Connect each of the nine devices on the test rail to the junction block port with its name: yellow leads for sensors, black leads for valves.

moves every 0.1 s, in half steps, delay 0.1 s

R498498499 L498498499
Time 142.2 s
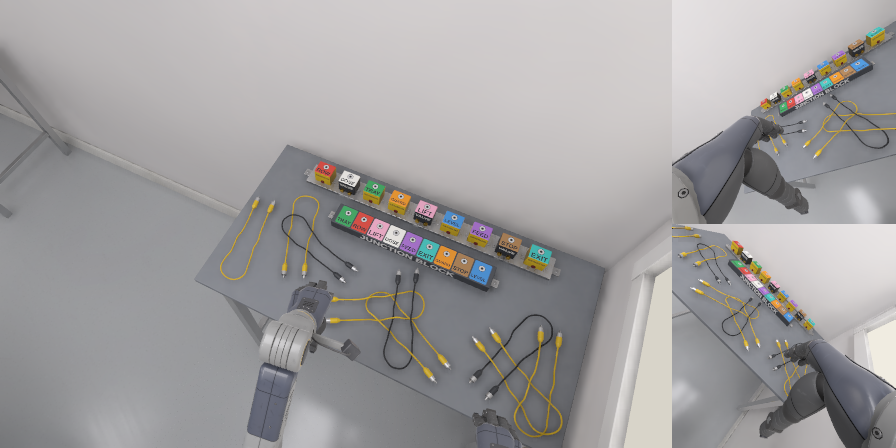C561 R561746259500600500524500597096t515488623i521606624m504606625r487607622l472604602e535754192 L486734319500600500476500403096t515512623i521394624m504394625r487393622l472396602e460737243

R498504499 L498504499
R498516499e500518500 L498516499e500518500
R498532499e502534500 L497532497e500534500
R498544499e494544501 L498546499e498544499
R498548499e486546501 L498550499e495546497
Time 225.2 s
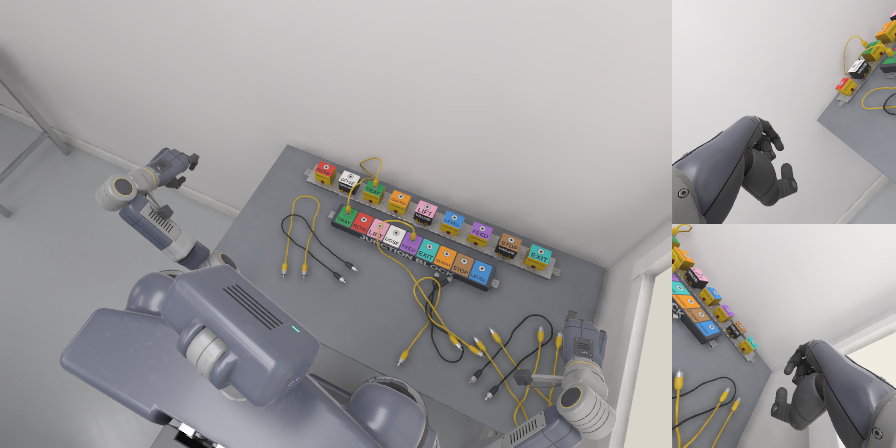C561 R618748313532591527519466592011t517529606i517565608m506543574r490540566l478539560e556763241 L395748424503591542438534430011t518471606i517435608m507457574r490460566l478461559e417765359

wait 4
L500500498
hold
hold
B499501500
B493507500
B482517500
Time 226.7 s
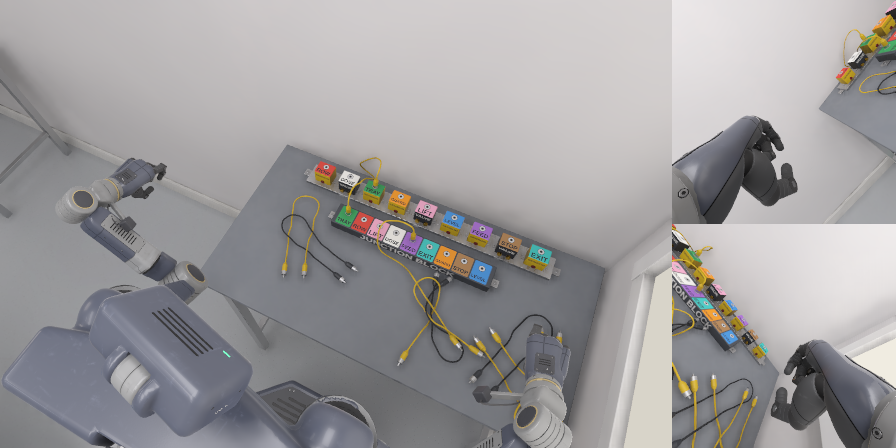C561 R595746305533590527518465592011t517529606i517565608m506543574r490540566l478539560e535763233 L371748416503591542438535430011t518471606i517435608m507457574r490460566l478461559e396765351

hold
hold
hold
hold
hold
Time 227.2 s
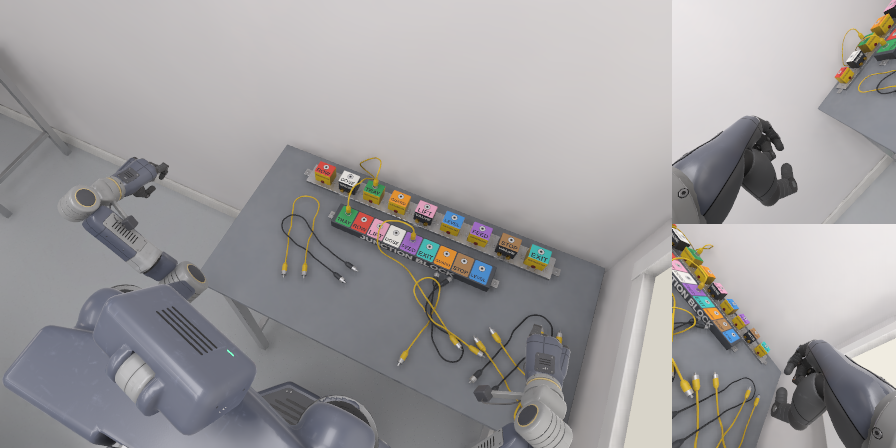C561 R597748306532591527519466592011t517529606i517565608m506543574r490540566l478539560e535763233 L374748416503591542438534430011t518471606i517435608m507457574r490460566l478461559e397765351

hold
hold
hold
hold
R496504499499500502500 L505500495
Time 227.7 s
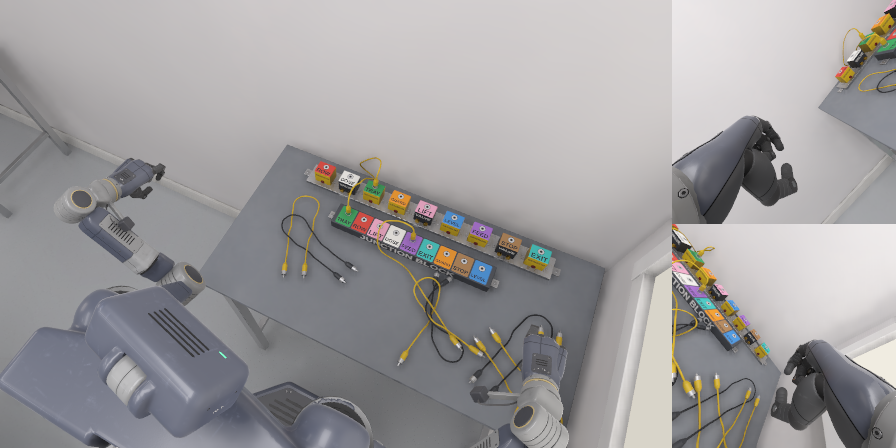C561 R597748306532591527519466592011t517529606i517565608m506543574r490540566l478539560e535763233 L374748417503591542438534430011t518471606i517435608m507457574r490460566l478461559e396765351

R488514501497498505500 L514502490500502500500
R477538506494494510500 L541506484498508500500
R466564513490492517500 L571510478497512503500
R459580516485490522500 L590512471497514503500
R455588519484490525500 L599514469497516503500
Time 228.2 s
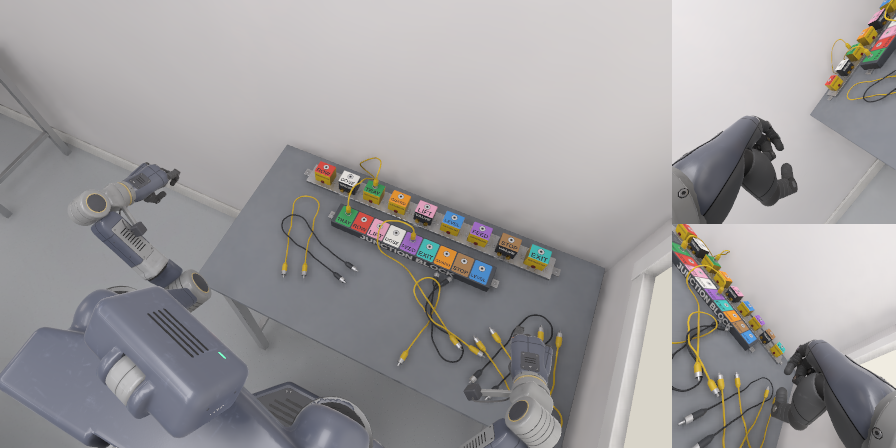C561 R590762309519596521517476596011t517529606i517565608m506543574r490540566l478539560e532766235 L389751412504592540432532434011t518471606i517435608m507457574r490460566l478461559e402769345

R453590520484490527500e484514510 L599514467497518503500
R453588518484492527500 L597514467497518503500
R456586515485494524500 L597516467494516501500
R459584516486494520500 L599516467494516501500
R465576515488494517500 L599514469497516503500
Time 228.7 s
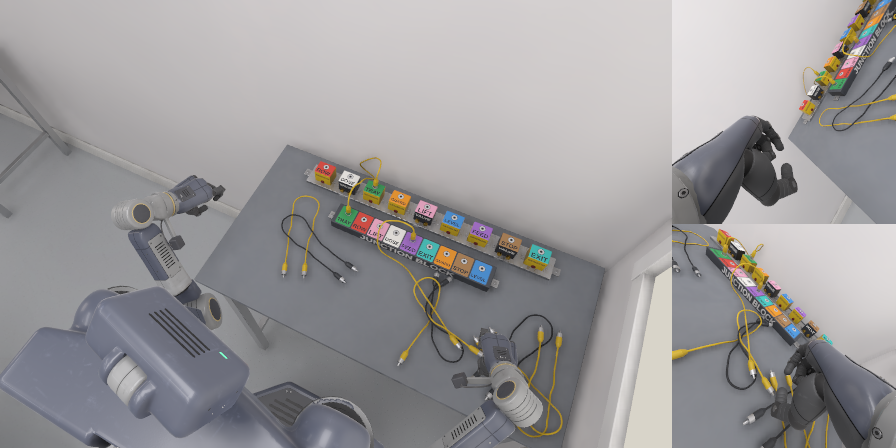C561 R577787313494600507513494599011t517529606i517565608m506543574r490540566l478539560e526771239 L417755403507593535421527445011t518471606i517435608m507457574r490460566l478461559e408775333

R472562511489496515500 L599514469497516503500
R483540506494498508500 L599514467497518503500
R490518502497500503500 L597514467499518502500
R496504499 L597514467499516502500
R498500499 L599514467497516505500
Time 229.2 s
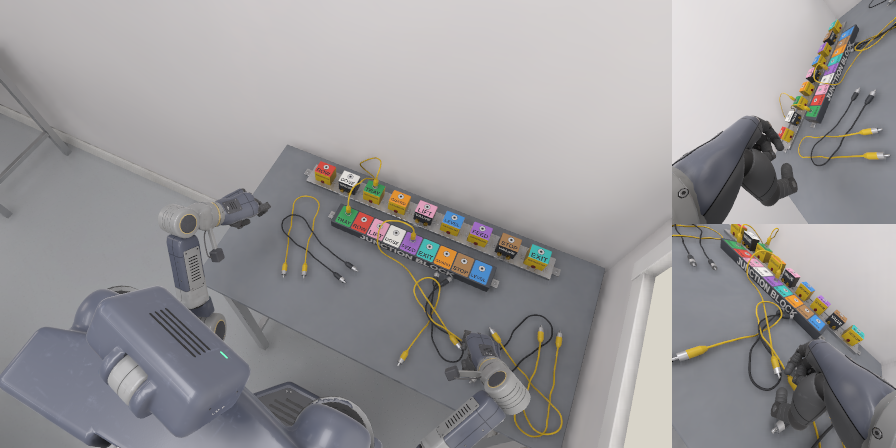C561 R572797315486599501512501599011t517529606i517565608m506543574r490540566l478539560e524772242 L445759394509595531412523457011t518471606i517435608m507457574r490460566l478461559e411777325

L599514467497516505500
L597514469499516502500e523498492
L597514469499516502500
L597514467497516503500
L597514467497516503500
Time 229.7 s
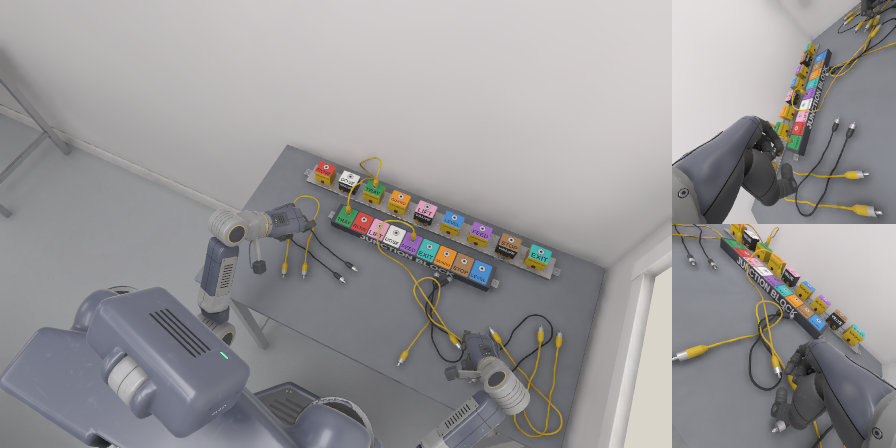C561 R572797315486599501512501599011t517529606i517565608m506543574r490540566l478539560e524772242 L473764385509596527406517471011t518471606i517435608m507457574r490460566l478461559e417776324

L599514467499516504500
L599512469499516504500
L597514469499516502500
L597514467499518502500
L597514467499516504500
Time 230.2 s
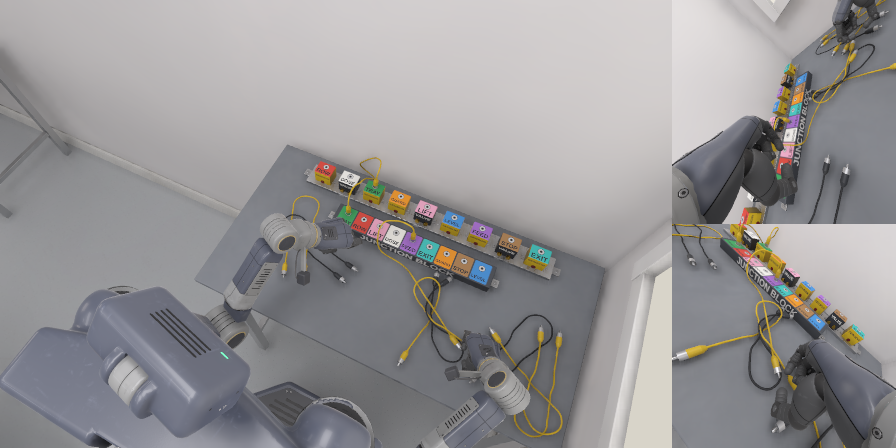C561 R572797315487599501512501599011t517529606i517565608m506543574r490540566l478539560e524772241 L502768376509597524402512486011t518471606i517435608m507457574r490460566l478461559e427772327

L597514469499516504500
L597514469499516502500
L596514470500516502500
L589520469500518502500
L574536475499518504500
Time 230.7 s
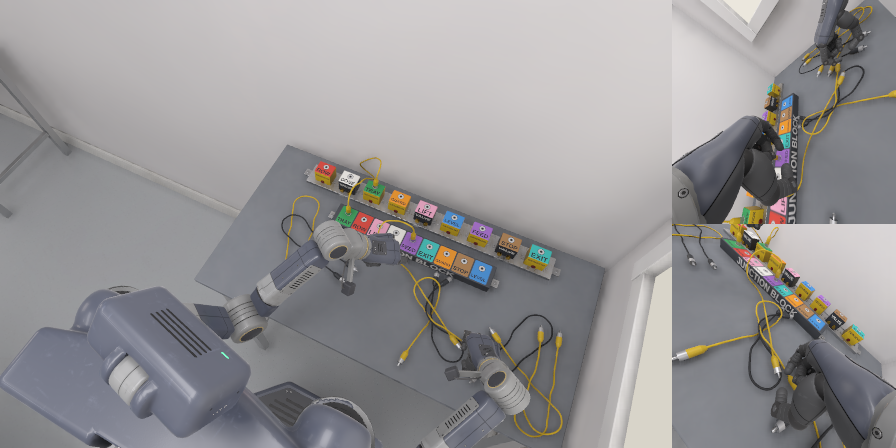C561 R572797315487599501512501599011t517529606i517565608m506543574r490540566l478539560e524772241 L529773367507597522400507502011t518471606i517435608m507457574r490460566l478461559e440764330

L559552481499518504500
L548564486499520504500
L540570488501520504500
L534568487501518504500
L530560488500516502500
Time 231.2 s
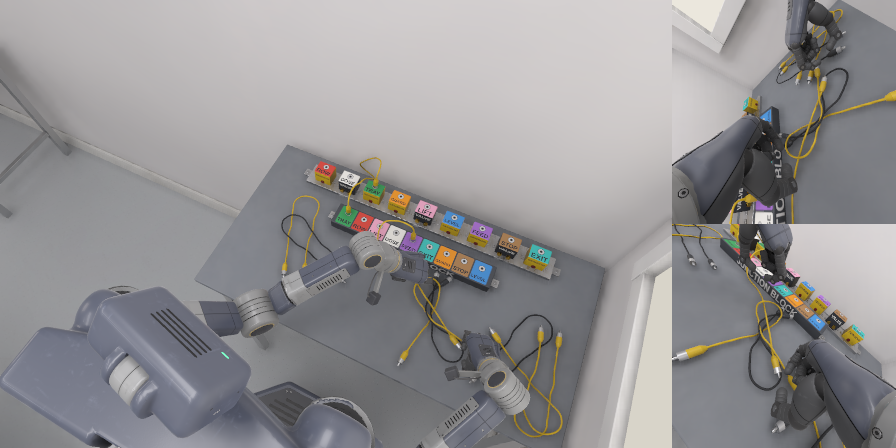C561 R572797315487599501512501599011t517529606i517565608m506543574r490540566l478539560e524772241 L543791362505598521402501520011t518471606i517435608m507457574r490460566l478461559e446758331

L519540493500512502500
L508518498
L500504500
L498500499500500498500
hold
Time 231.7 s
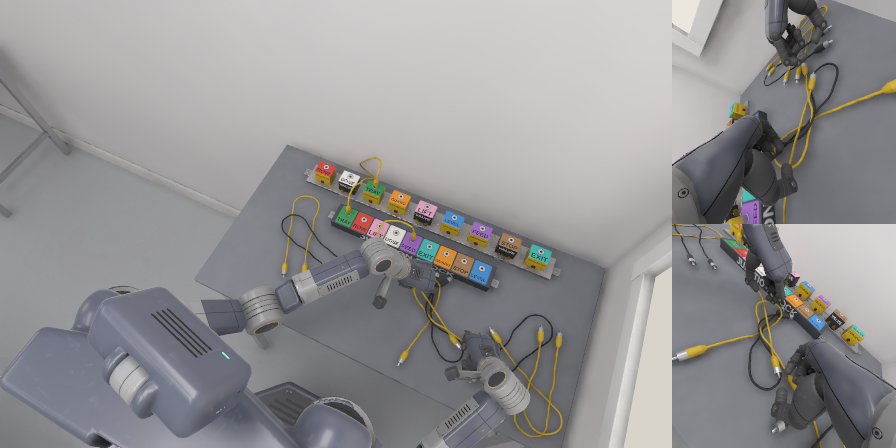C561 R572797315487599501512501599011t517529606i517565608m506543574r490540566l478539560e524772242 L547797361505598520403500525011t518471606i517435608m507457574r490460566l478461559e448756332

hold
hold
hold
L494496501
hold
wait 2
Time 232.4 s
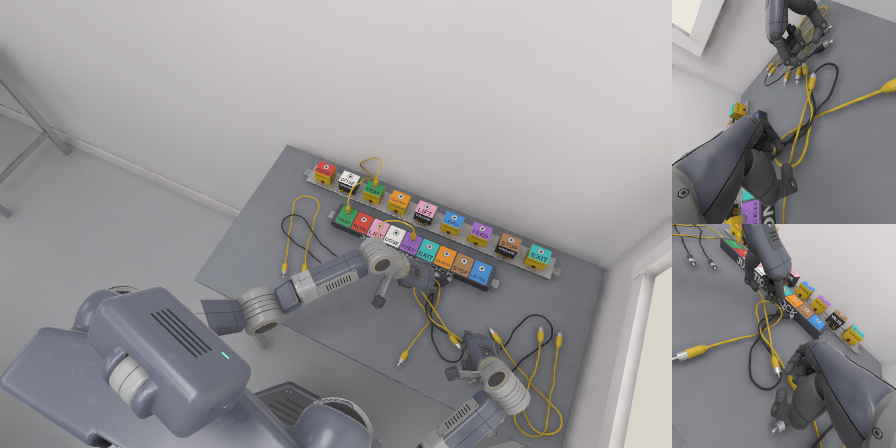C561 R572797315487599501512501599011t517529606i517566608m506543574r490540566l478539560e524772241 L546796362505598520403500525011t518471606i517435608m507457574r490460566l478461559e448756332

R487506499e497500495 L500506506
R477514500e483506498 L502516518
R461526501500498502500 L506528532
R451538502 L510538541
R463542501 L506540532500500500500
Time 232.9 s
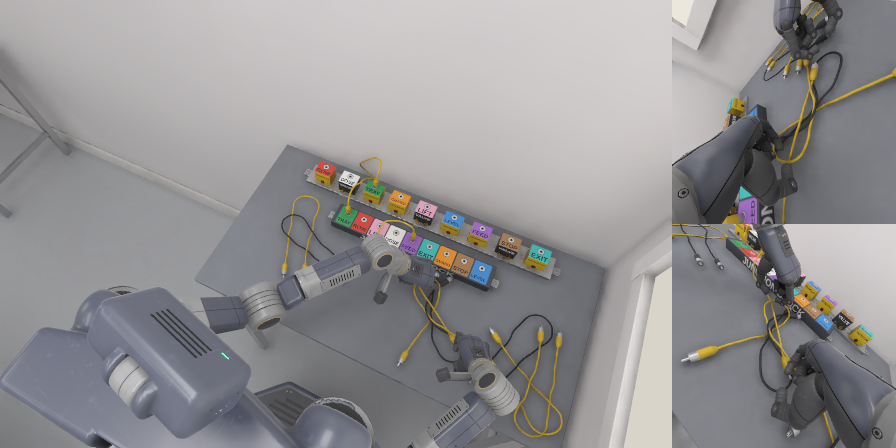C561 R565803315486599501511500599011t517529606i517565608m506543574r490540566l478539560e516776242 L548803368505598520403500525011t518471606i517435608m507457574r490460566l478461559e451751335

R481538499 L501536514
R491526498502500500500 L499528504
R496516499 L498516499
hold
R498500499
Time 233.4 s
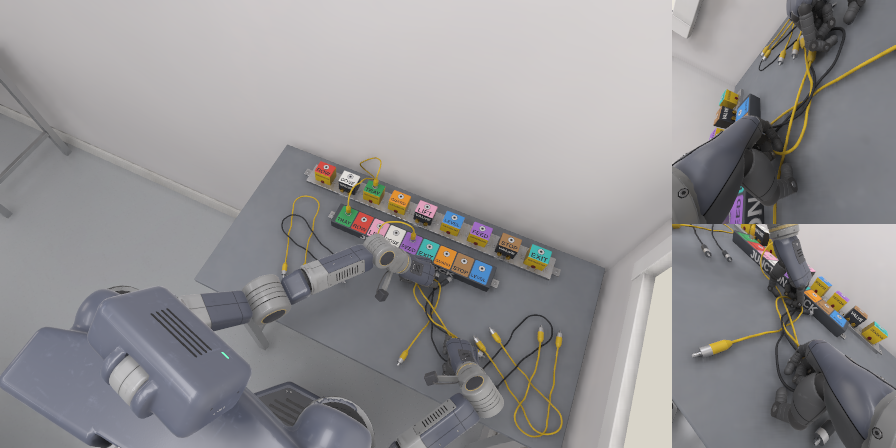C561 R563810316486599502511499599011t517529606i517565608m506543574r490540566l478539560e510778244 L549809370505598520403500525011t518471606i518435607m507457574r490460566l478461559e453749336

L498500499
hold
Li500500501
L496500499
Rt500504500i500495500 Lt500496500i500503501
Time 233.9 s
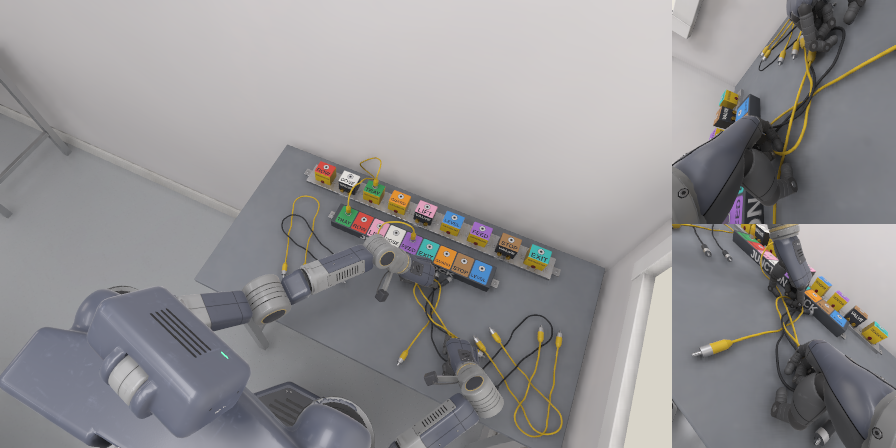C561 R563810316486599502511499599011t517529606i517565608m506543574r490540566l478539560e510778244 L549809370505598520403500525011t518471606i518435607m507457574r490460566l478461559e453748336

Ri501495500 Lt500495500i501504501
Ri501495500 Li501505500
Rt500502500i500495500 Li501505500
Rt500502500i500495500 Lt500498500i500505500
Rt500502500i500495500 Lt500498500i500504501
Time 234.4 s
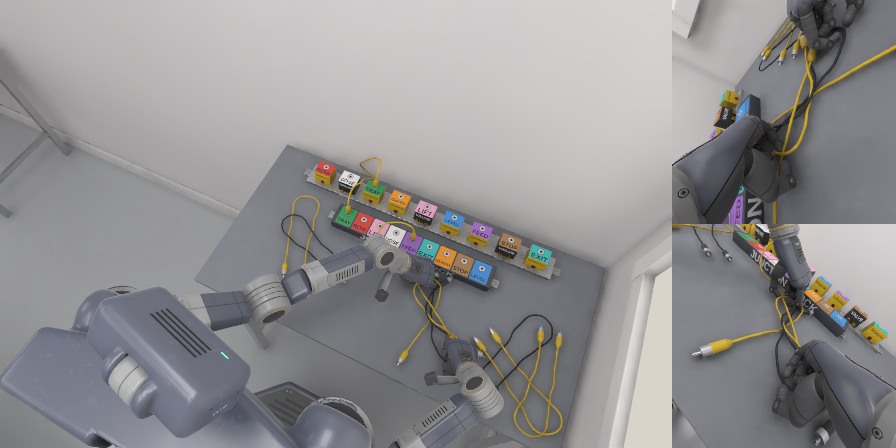C561 R563810316486599502511499599002t517534606i518557608m506543574r490540566l478539560e510778244 L549809370505598520403500525001t518466607i519443607m507457574r490460566l478461559e453748336

Rt500503500i500495500 Lt500497500i500504501
Rt501503500i501495500 Lt500497500i501505501
Rt501503500i501495499 Lt500497500i501505500
Rt500504500i501495499 Lt500496499i501505499
Ri501495499 Li500505499
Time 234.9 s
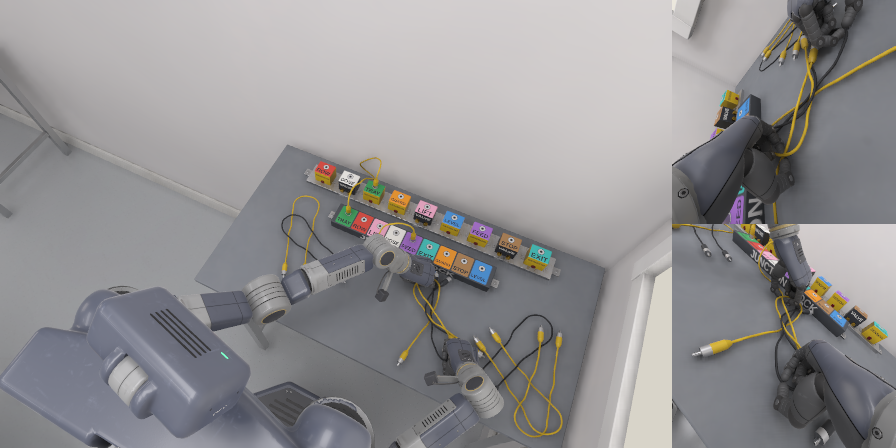C561 R563810315486599502511499599000t517536607i519552609m506543574r490540566l478539560e510778244 L549809370505598520403500525000t517464607i519447608m507456574r490460566l478461559e453748336

Rt500505499i500495498 Lt500495499i500505499
Rt501504498 L496502499t501495497i501504497m500500499
Rt502513492i503488491m500500498r500501498l501501498 Lt502486492i503512492m500500497r500500498l501499498
Rt503520486i504482485m500500497r500500497 Lt503479486i504519486r500500497
Rt504522484i505480483m500500497r500500497l501500497 Lt504478485i505520485m500500497r500500497l501499497
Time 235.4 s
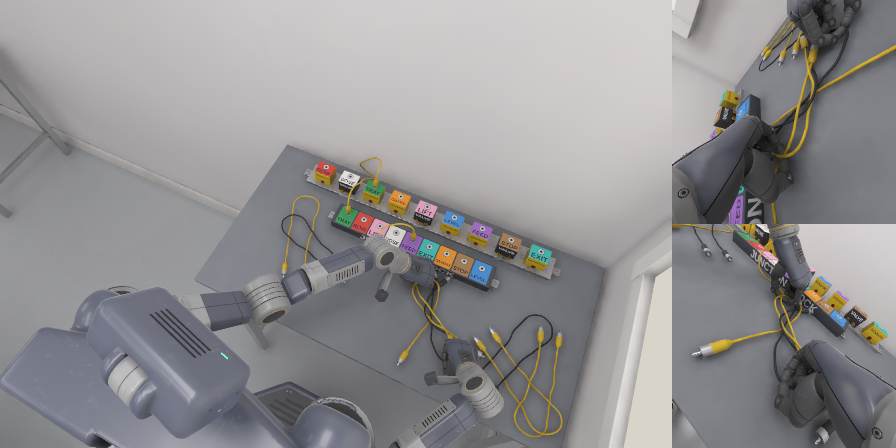C561 R563810316486599502511500599000t517538606i519550608m506543572r490541564l479540558e510778244 L549809370505598520403500525000t517462606i519448607m507456572r490460564l479460558e453748336

Rt504522485m500500497r500500497l501500497 Lm500500497r500500497
Rm500500497r500500497 Lm500500497r500500497l501500498
Rm500500497r500500497l500500498 Lm500500497r500500497l500500498
Rm500500497r500500497l500500498 Lm500500497l500500498
Rt503518489i504484488m500500497l500500498 Li504519487m500500497r500499497l500500498
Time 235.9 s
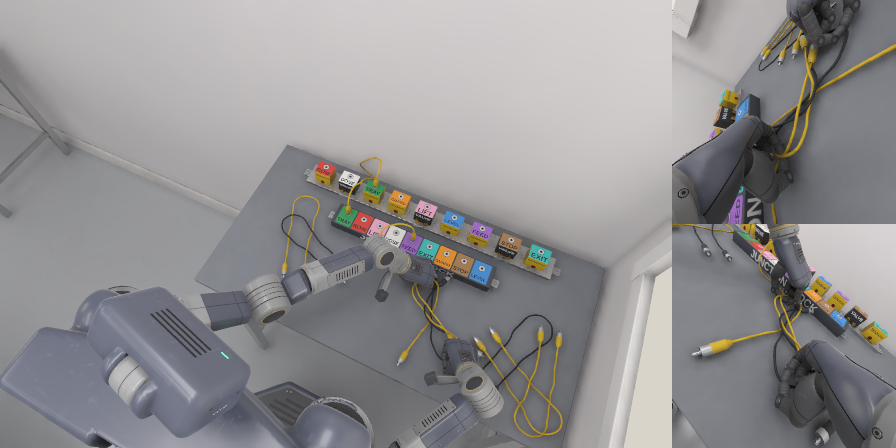C561 R563810316486599502511500599000t517538606i519550607m506544568r490540560l479540554e510778244 L549809370505598520403500525000t517462605i519449606m507456568r490460560l479460554e453749336

Rt502514492i503487491m500500497r500501497l500501498 Lm500500497l500499498
Rt502511495i502490494m500500497l500501498 Lm500500497r500499498l500499498
Rt502511494i502490493m500500497l500501498 Lr500499498l500499498
R498498499m500501498r499501499 Lm500499498
Rt502512493i502489492l500501499 Lr500499499l500499499
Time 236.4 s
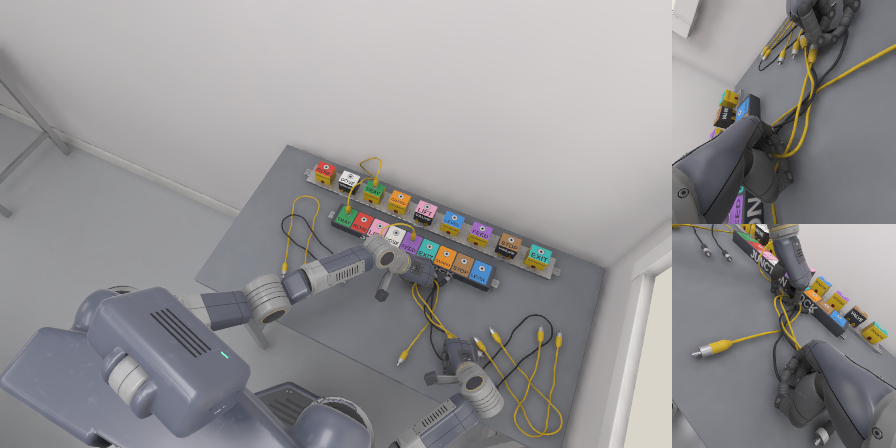C561 R563810316486599502511500599000t517538606i520550608m507545563r490542556l478542551e510778244 L549809370505598520403500525000t517462605i520449606m507455563r490457556l478458551e453749336

Rt502513493i502488492r500502499 Lr500498499
Rt502511494i502490493
R497496497
R496490491
R493480479e486504512
R488470470r499500500e478508518
R485464465e478508520
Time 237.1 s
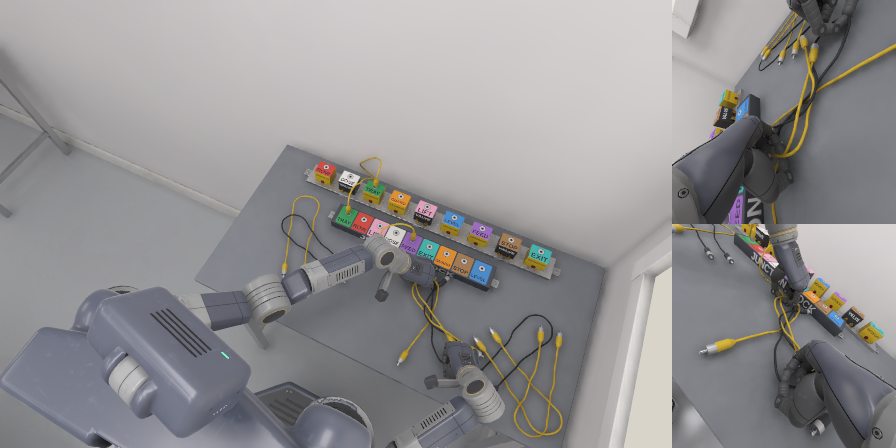C561 R562806312486599502511499599000t517538606i519550608m507545563r490543556l478542551e507779246 L549809370505598520403500525000t517462605i520449606m507455563r490457556l478458551e453748336

R486462460t502512493i503489492e482506519
R486460462t502515492i503487491
R486456468t503517490i504485489
R488442484t502516490i503486489
R492430502t502514492i503487491
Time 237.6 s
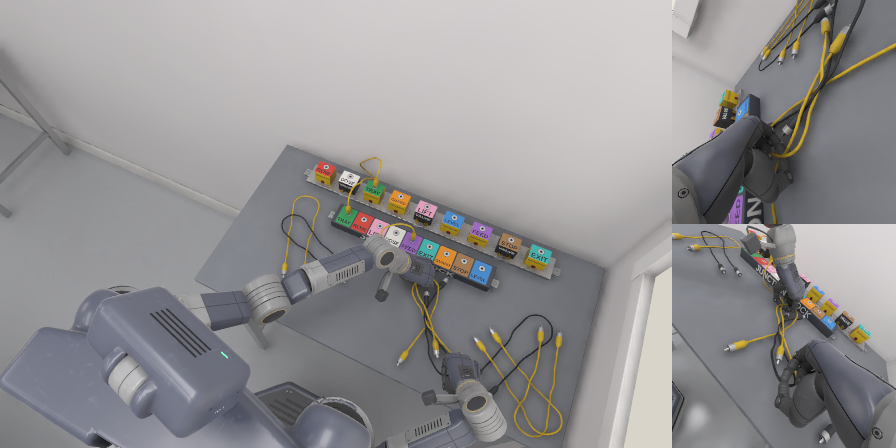C561 R558793303486599502511499599000t517538606i519550608m507545563r490543556l478542551e505779248 L549809370505598520403500525000t517462605i520449606m507455563r490457556l478458551e453749336

R493424512t502511494i503489493
R492420518e569478479
R493418520e577472479
R493418520e578468489
R493418520t502514492i503488491e579462495
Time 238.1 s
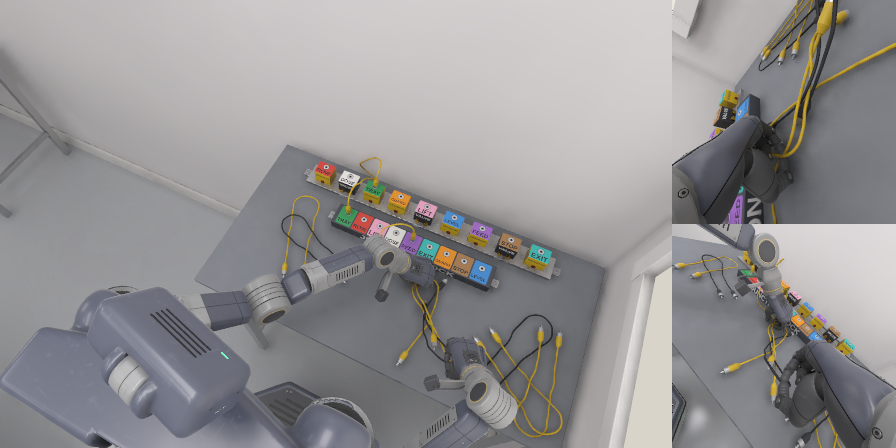C561 R557771308486599502511500599000t517538607i519550608m507545563r490543556l478542551e523773243 L549809370505598520403500525000t517462605i520449606m507455563r490457556l478458551e453749336

R495416520t502511494i503489493e586448483
R499414521e594428470
R506414523t502512493i503488492e595410468
R509414527t502515491i503487490e587408484
R511412526t503517489i504485488e574414506
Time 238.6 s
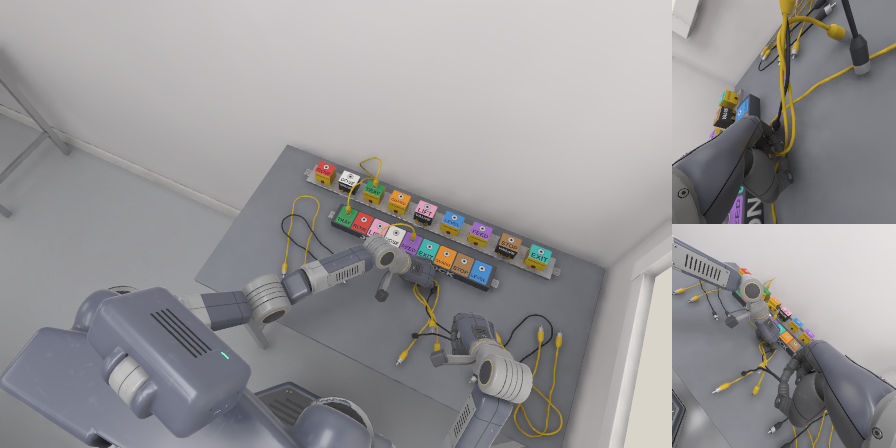C561 R558748315486599501511500599000t517538607i519550608m507545563r490543556l478542551e548752237 L549809370505598520403500525000t517462605i520449606m507455563r490457556l478458551e453749336

R511410528t503516490e566408510
R511412528t502511493i503489492m500501499r500501499e555412515
R511416526t502511494e544424526
R510426522500500500500e534436531
R505450513m500500501e521454517
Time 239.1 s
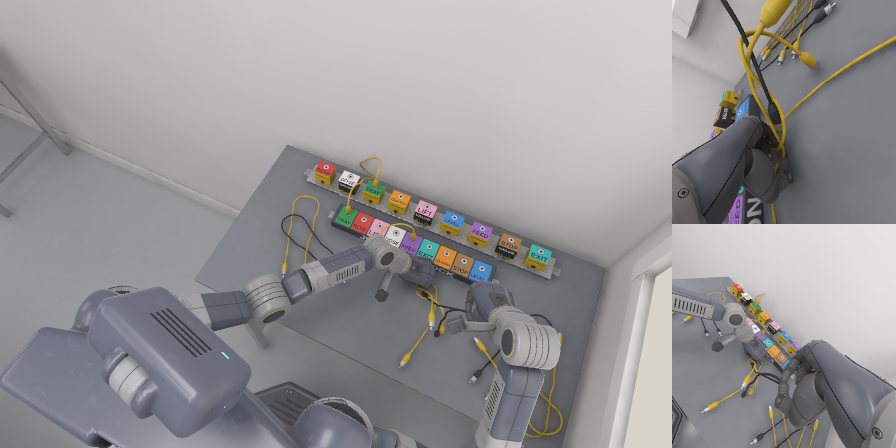C561 R562725322486599501511500599000t517538607i519550608m507546562r490543555l478542550e563730243 L549809370505598520403500525000t517462605i520449606m507455563r490457556l478458551e453749336

R501472506e509472504
R500488502e503486497
Rt502513493
Rt502511493
hold
